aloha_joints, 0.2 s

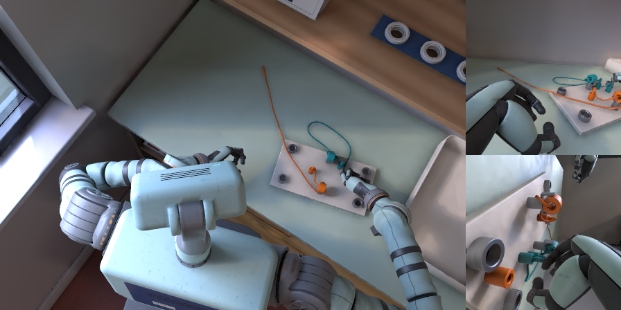R joints -14 72 1 123 96 -26 -77, 419 -338 52, 70 -7 -71, 19 98 9, 7, tips 15 25 90, 15 53 90, 6 36 62. L joints 28 37 -51 137 31 -66 110, 342 -26 77, -9 -78 -62, -99 11 0, 8, tips 15 -25 90, 15 -54 92, 6 -36 62. Torso joints 200. Base. Camera -49 -103 1342, 32 8 -95, 27 -96 1
[0.481, 0.651, -0.893, 2.392, 0.544, -1.146, 1.925, 0.10, 0.015, -0.025, 0.090, 0.015, -0.054, 0.092, 0.006, -0.036, 0.062, -0.251, 1.249, 0.023, 2.148, 1.672, -0.461, -1.346, 0.09, 0.015, 0.025, 0.090, 0.015, 0.053, 0.090, 0.006, 0.036, 0.062, 0.200, 0.000, 0.000, 0.000]

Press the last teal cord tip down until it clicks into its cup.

[0.482, 0.651, -0.892, 2.398, 0.546, -1.152, 1.928, 0.10, 0.014, -0.024, 0.090, 0.015, -0.054, 0.092, 0.006, -0.036, 0.062, -0.273, 1.284, 0.058, 2.175, 1.643, -0.463, -1.289, 0.10, 0.015, 0.025, 0.090, 0.014, 0.055, 0.094, 0.006, 0.037, 0.062, 0.199, 0.000, 0.000, 0.000]
